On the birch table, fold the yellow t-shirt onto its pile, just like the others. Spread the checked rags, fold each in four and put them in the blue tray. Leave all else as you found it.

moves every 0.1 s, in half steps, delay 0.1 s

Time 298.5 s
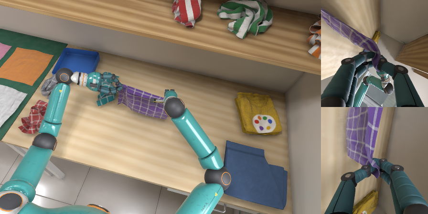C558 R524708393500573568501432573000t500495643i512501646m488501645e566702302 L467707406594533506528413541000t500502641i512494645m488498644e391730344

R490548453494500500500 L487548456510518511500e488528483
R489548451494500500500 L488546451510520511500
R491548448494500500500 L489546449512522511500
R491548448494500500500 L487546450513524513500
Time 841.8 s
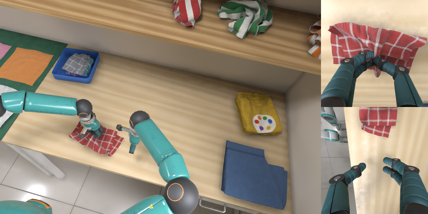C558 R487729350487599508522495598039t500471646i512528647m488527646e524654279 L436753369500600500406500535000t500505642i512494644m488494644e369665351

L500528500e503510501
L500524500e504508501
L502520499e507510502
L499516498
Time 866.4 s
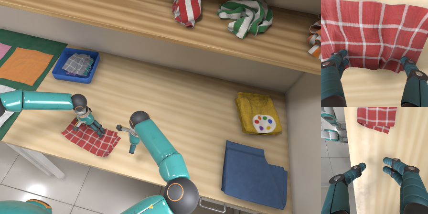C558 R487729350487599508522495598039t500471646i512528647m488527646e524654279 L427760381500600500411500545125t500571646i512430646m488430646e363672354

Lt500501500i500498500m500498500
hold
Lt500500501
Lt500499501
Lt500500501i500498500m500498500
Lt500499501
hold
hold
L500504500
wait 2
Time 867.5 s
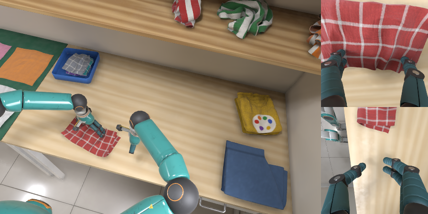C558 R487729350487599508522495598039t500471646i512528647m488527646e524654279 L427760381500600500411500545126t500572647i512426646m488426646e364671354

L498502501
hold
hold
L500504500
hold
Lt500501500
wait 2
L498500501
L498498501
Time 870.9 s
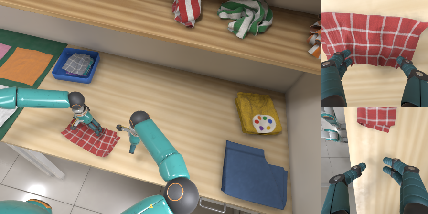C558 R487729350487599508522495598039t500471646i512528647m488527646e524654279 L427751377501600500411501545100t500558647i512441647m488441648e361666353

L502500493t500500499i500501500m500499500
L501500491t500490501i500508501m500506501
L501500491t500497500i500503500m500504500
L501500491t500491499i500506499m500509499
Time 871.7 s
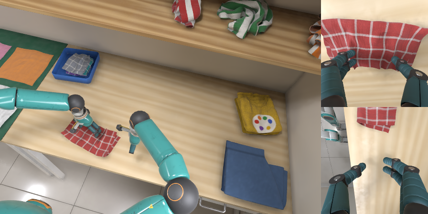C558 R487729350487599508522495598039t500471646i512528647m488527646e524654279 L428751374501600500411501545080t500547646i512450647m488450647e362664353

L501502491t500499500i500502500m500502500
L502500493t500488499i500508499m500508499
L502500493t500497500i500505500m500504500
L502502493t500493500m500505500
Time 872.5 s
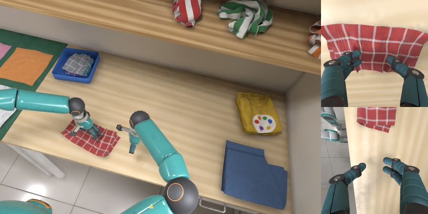C558 R487729350487599508522495598039t500471646i512528647m488527646e524654279 L428752371501600500411501545057t500537646i512463647m488462647e362664352

L499504498t500501500m500501500
L499504498i500498500
L499506496
L499508498
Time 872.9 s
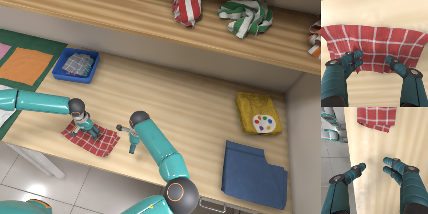C558 R487729350487599508522495598039t500471646i512528647m488527646e524654279 L428753370501600500411501545053t500535645i512465646m488465647e362664353

L499510498
L499510498
L499510498
L499510498
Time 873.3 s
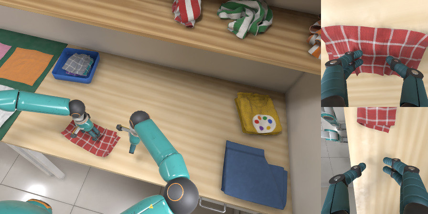C558 R487729350487599508522495598039t500471646i512528647m488527646e524654279 L428755369501600500411501545053t500536645i512465646m488465647e362665353

L500508500
L500508500
L500508500
L500508500
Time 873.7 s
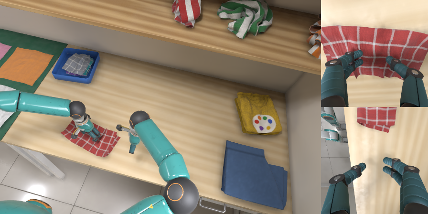C558 R487729350487599508522495598039t500471646i512528647m488527646e524654279 L428757369501600500411501545053t500536645i512465646m488465647e362666353

L500508500
L500506500
L500504500
hold
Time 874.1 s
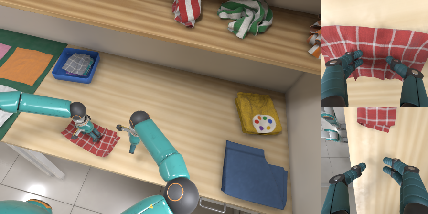C558 R487729350487599508522495598039t500471646i512528647m488527646e524654279 L428758369501600500411501545053t500536645i512465646m488465647e362667353

hold
hold
L499502498
L500506500
L500508500
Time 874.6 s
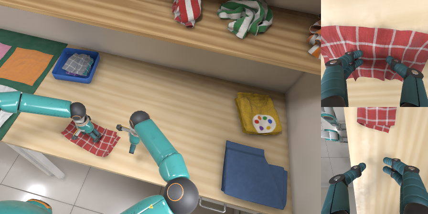C558 R487729350487599508522495598039t500471646i512528647m488527646e524654279 L428759369501600500411501545053t500536645i512465646m488465647e362668353

L500508500
L500508500
L500508500
L500510500
hold
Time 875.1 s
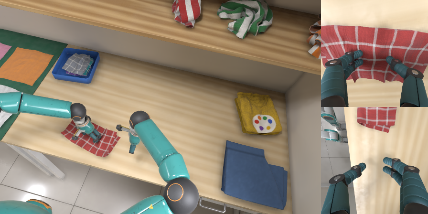C558 R487729349487599508522495598039t500471646i512528647m488527646e524654279 L428760369501600500411501545053t500536645i512466646m488466646e363668354

Li500500501
hold
L498508501m500499501
Li500499501
Lt500499501
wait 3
L500508500t500497499i500502500m500502500
Lt500493498i500505499m500505499
Lt500489498i500508499m500508499
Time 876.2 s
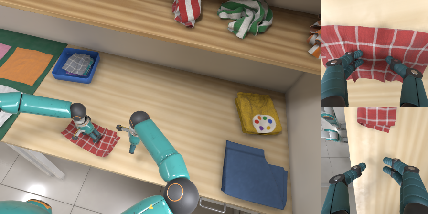C558 R487729349487599508522495598039t500471646i512528647m488527646e524654279 L428760369501600500411501545049t500533645i512467646m488467646e362668354

Lt500486497i500511498m500511498
Lt500487497i500512498m500512498
L498508501t500492498i500508499m500509499
Lt500498500i500504500m500504500
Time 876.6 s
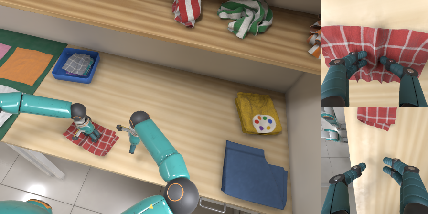C558 R487729350487599508522495598039t500471646i512528647m488527646e524654279 L428760369501600500411501545023t500519642i512478644m488478644e363669354

Lt500501502i500501501m500502501
L496508499t500503502m500500501
Lt500503502i500499502
L496510501m500499501
Lt500506502i500496502m500496502
Lt500509502i500494502m500494502
L498510501t500510501i500493501m500493501
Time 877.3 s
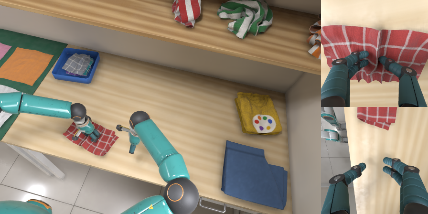C558 R487729349487599508522495598039t500471646i512528647m488527646e524654279 L428760369501600500411501545025t500521644i512478645m488478645e362669354

L497510499t500510501i500492501m500492501
L497508499t500509501i500492501m500492501
Lt500507502i500492502
Lt500506502m500494502
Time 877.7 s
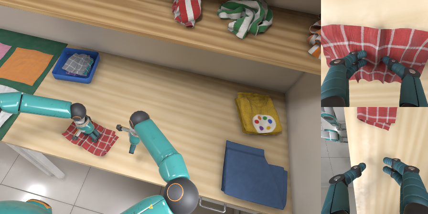C558 R487729350487599508522495598039t500471646i512528647m488527646e524654279 L428760369501600500411501545039t500529645i512473646m488473646e362668354

Lt500500501i500500501m500500501
Lt500493499i500506499m500506499
Lt500487497i500510498m500511498
Lt500486496i500511497m500512497
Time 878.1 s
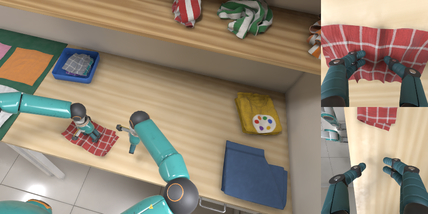C558 R487729349487599508522495598039t500471646i512528647m488527646e524654279 L428760369501600500411501545037t500527645i512474646m488473646e362668354

Lt500489497i500509498m500510498
Lt500496500i500505500m500505500
Lt500501501i500501501m500501501
L498506501t500503502i500500502
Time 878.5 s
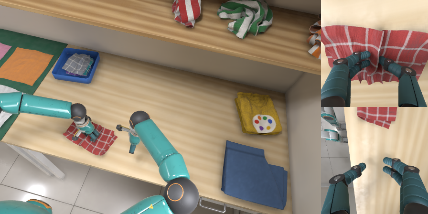C558 R487729350487599508522495598039t500471646i512528647m488527646e524654279 L428760369501600500411501545016t500517643i512484644m488484644e362669354

L498508501i500499502m500499502
L498510501t500503502i500498502m500498502
hold
L498510501t500505501i500495501m500495501
Lt500507502i500493502m500493502
Lt500508502i500492502m500492502
L498508501t500508502i500492502m500492502
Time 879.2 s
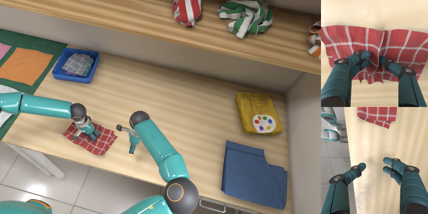C558 R487729349487599508522495598039t500471646i512528647m488527646e524654279 L428760369501600500411501545020t500520644i512482645m488482645e362669354

Lt500508502i500491502m500492502
Lt500507502i500492502m500492502
Li500493502
Lt500499500i500500501m500500501
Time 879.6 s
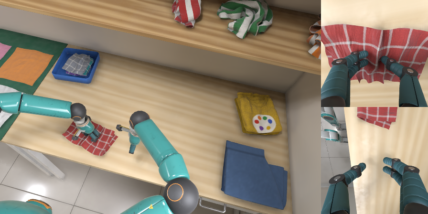C558 R487729349487599508522495598039t500471646i512528647m488527646e524654279 L428760369501600500411501545030t500524645i512477646m488477646e362668354

L497508499t500495499i500504499m500505499
Lt500491497i500507498m500507498
Lt500493498
Lt500493498i500506499m500506499
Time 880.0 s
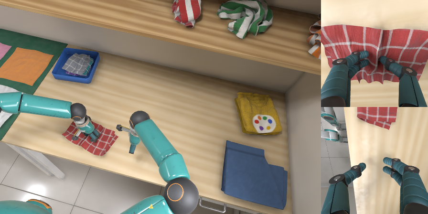C558 R487729350487599508522495598039t500471646i512528647m488527646e524654279 L428760369501600500411501545019t500518643i512482645m488481645e362669354

L498506501
L500508500t500498500
Lt500501501i500500501m500501501
L498508501t500502502m500499502
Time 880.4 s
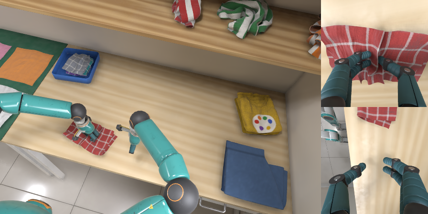C558 R487729349487599508522495598039t500471646i512528647m488527646e524654279 L428760369501600500411501545013t500515643i512485644m488485645e363669354

Lt500503502i500498502
L496510501m500498501
Lt500504501i500497501m500497501
L496510501t500505502i500495502m500495502
hold
L498508501t500505502i500495502m500495502
Lt500506502i500494502m500494502
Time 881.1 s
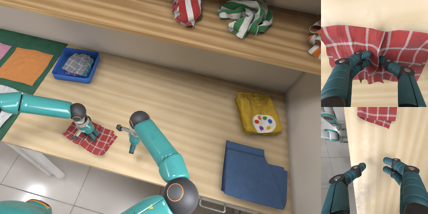C558 R487729349487599508522495598039t500471646i512528647m488527646e524654279 L428760369501600500411501545019t500519645i512483646m488483646e362669354

hold
Lt500506502i500494502m500494502
Li500494502m500494502
Lt500499500i500500501m500500501
Lt500493498i500504499m500505499
Lt500489496i500508497m500508497
L497508499t500489496i500508497m500509497
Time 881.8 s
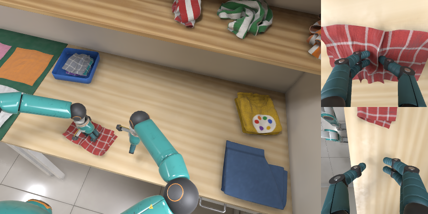C558 R487729349487599508522495598039t500471646i512528647m488527646e524654279 L428760369501600500411501545013t500514644i512485645m488485645e362669354

Lt500489495i500510497m500510497
L498506501t500492497
L498506501t500495499i500505499m500505499
L498508501t500498500i500502500m500502500
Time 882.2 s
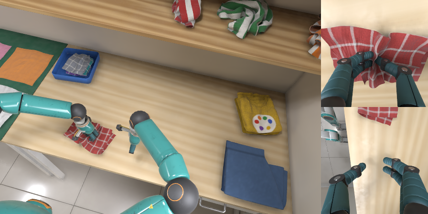C558 R487729349487599508522495598039t500471646i512528647m488527646e524654279 L428760369501600500411501545001t500509642i512490644m488490644e362669354

Lt500499501i500501501m500501501
Lt500501501i500500501m500500501
Lt500498500i500502500m500502500
Li500502500m500502500
Lt500494498i500505499m500505499
Lt500491496i500508498m500508498
Lt500484492i500513495m500513495
Lt500483491i500514494m500514494
L498508501t500479488i500517492m500517492
Li500518492m500518492
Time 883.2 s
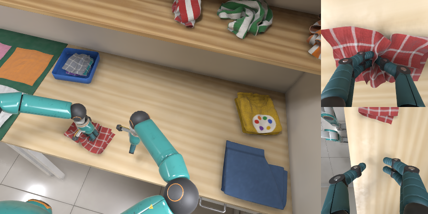C558 R487729349487599508522495598039t500471646i512528647m488527646e524654279 L428760369501600500411501545000t500507642i512491644m488492644e362669354

hold
L498510501t500479487
Lm500518491
Lt500478487i500518491
L496508501
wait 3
L498500501
L498492501
L498480501
L500470500
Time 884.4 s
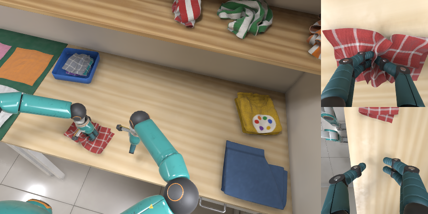C558 R487729350487599508522495598039t500471646i512528647m488527646e524654279 L428759369501600500411501545000t500507642i512492644m488492644e362668354

L502466499501500502500
L500464500i500518491
L501458502
L501454502e499472492
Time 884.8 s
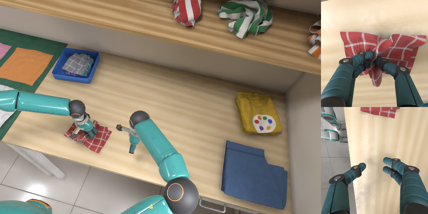C558 R487729350487599508522495598039t500471646i512528647m488527646e524654279 L428751369500600500411500545000t500506642i512492644m488492644e361664353

L500454500
L500454500m500519491
L500452500
L499452503
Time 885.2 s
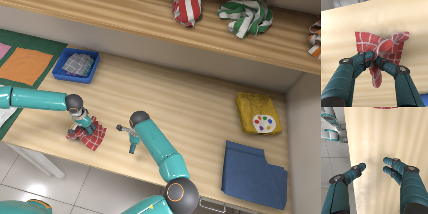C558 R487729350487599508522495598039t500471646i512528647m488527646e524654279 L428741369500600500411500545000t500506642i512492644m488492644e359658351

L499452503
L499452503
L499454504501502502500e501476489
L499458504
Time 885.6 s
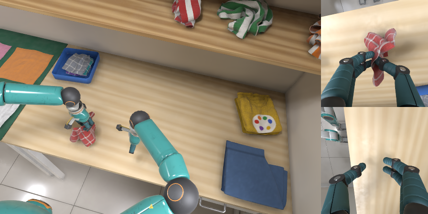C558 R487729350487599508522495598039t500471646i512528647m488527646e524654279 L428731370500600500411500545000t500506642i512492644m488492645e358654349

L499460503
L497466503
L497470503500502500500
L499476503
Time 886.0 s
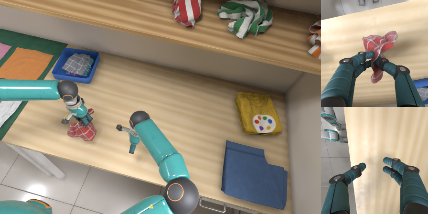C558 R487729350487599508522495598039t500471646i512528647m488527646e524654279 L427723370499600500411499546000t500506642i512492644m488492645e357651348

L501486502
hold
hold
hold
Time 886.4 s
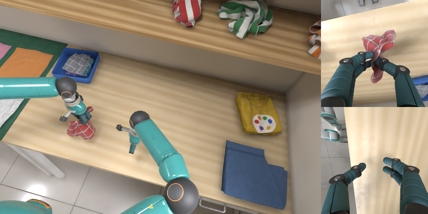C558 R487729350487599508522495598039t500471646i512528647m488527646e524654279 L427720371499600500411499546000t500506642i512492644m488492645e357650348

hold
hold
L499502498
hold
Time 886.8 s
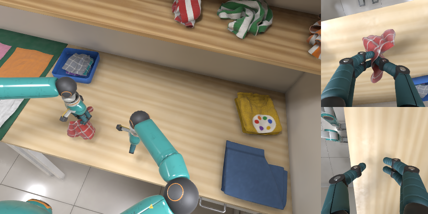C558 R487729350487599508522495598039t500471646i512528647m488527646e524654279 L427720371499600500411499546000t500506642i512492644m488492645e357651348

hold
hold
hold
hold
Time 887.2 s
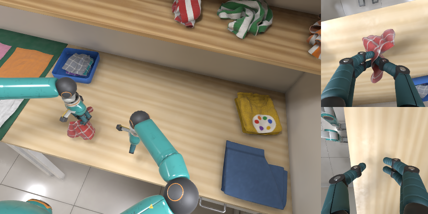C558 R487729350487599508522495598039t500471646i512528647m488527646e524654279 L427720371499600500411499546000t500506642i512492644m488492645e357651348

hold
hold
hold
hold
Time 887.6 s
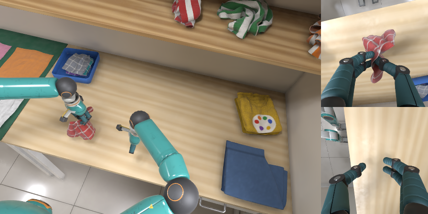C558 R487729350487599508522495598039t500471646i512528647m488527646e524654279 L427720371499600500411499546000t500506642i512492644m488492645e357651348

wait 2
L501500502
L496496506501504502500
L490490509501510504500
L486486515503514503500
L485486518504516505500e496490495
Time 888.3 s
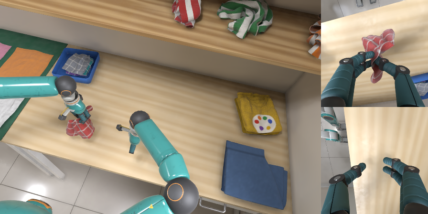C558 R487729350487599508522495598039t500471646i512528647m488527646e524654279 L425718373497600501415497552000t500506642i512492644m488493644e357650348

L481484519504518507500
L479482519504522507500
L476480523506524506500
L472480524506524506500
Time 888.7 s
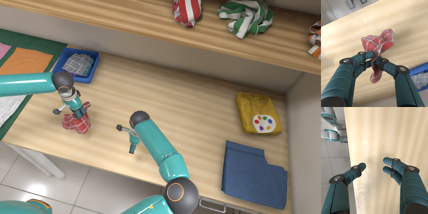C558 R487729350487599508522495598039t500471646i512528647m488527646e524654279 L421715377493600506424491564000t500506642i512493644m488493644e355649347

L472480524509524508500
L469482522509526508500
L467482521509528508500
L465484522509530508500e471488495
